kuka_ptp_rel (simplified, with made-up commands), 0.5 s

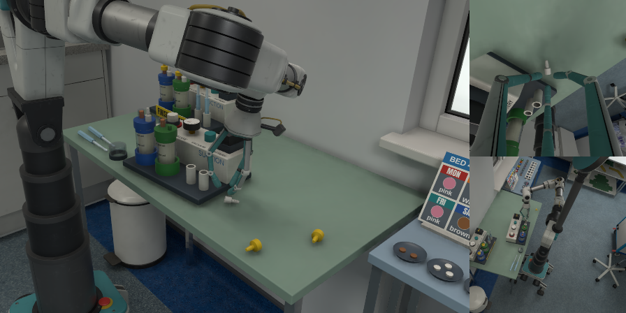R joints 87 81 -108 114 -89 73 14, 331 -321 851, -15 13 -98, -94 -32 10, 28, tips 0 -20 199, 18 11 200, -17 10 200. Torso joints 381. Base. Camera -241 -1096 1394, 55 72 -44, 80 -59 3

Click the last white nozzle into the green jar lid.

PTP_REL {A1 -2.95, A2 -1.41, A3 -1.12, A4 -0.85, A5 -1.85, A6 -3.44, A7 -0.32}
GRIP(27.9)
